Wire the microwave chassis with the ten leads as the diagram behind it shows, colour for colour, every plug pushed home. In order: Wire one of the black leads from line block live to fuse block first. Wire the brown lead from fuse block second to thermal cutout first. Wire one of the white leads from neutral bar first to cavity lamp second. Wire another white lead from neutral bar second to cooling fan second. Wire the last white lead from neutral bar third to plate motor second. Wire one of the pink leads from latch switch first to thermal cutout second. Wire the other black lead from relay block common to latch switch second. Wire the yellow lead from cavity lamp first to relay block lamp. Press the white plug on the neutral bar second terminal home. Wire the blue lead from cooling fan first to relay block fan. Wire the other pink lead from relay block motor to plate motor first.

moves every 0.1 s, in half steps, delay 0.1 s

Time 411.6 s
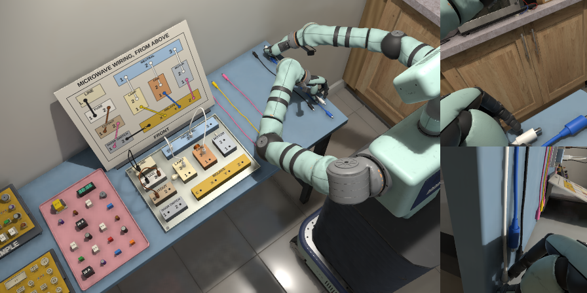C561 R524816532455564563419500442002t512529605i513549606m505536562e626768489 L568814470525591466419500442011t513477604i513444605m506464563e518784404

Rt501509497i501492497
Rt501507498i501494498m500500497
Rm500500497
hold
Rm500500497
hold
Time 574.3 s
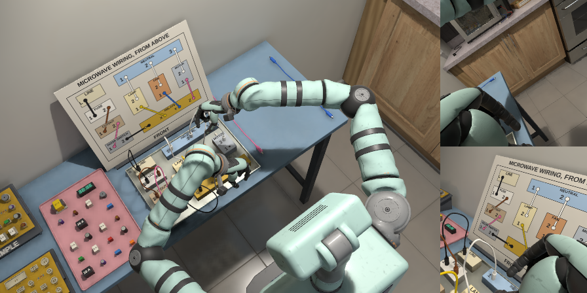C561 R466764412465584459423499564011t513523604i513556605m505536562e574731408 L494771370513597479423497436012t513478605i512444606m506463562e432764315

R508480509502490496500 L507476492478512478500
L505486493487506485500
R502494499
L501498497
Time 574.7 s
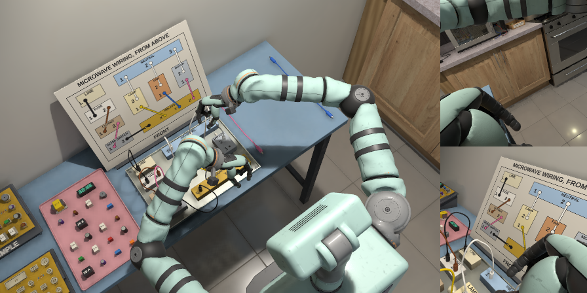C561 R468761415469586459420500559011t513523604i513556605m505536562e574731408 L496767369524591466418500442012t513478605i512444606m506463562e433762316

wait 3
R501498497
R500498496
L500498496
hold
L501498497
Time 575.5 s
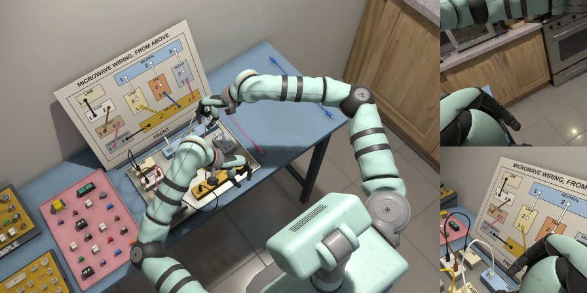C561 R468761414469586459420500560011t513523604i513556605m505536562e574731408 L496767369524591466418500442012t513478605i512444606m506463562e433762316

hold
B504499500
B514498501
B528495502
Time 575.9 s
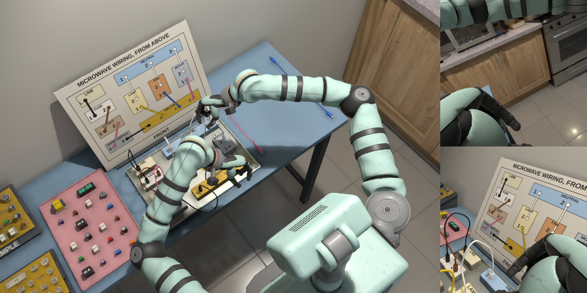C561 R467760415469586459420499559011t513523604i513556605m505536562e573731409 L495767369524591466419500442012t513478605i512444606m506463562e433762317

B538493502
B543492502
B542492502
B535494502
